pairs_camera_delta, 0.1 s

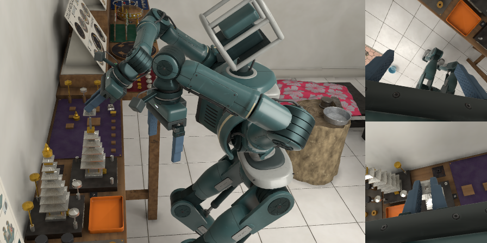R -276 -47 1226, -74 61 28, -13 -54 83, 17. L -45 51 986, -7 85 52, -50 -48 72, 110. Base. Camera 923, 6 -83 -55

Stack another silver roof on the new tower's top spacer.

R: position x=+0 y=+7 z=+4 grip=-17 | base forward=+0 left=+0 turn_left=+0.0
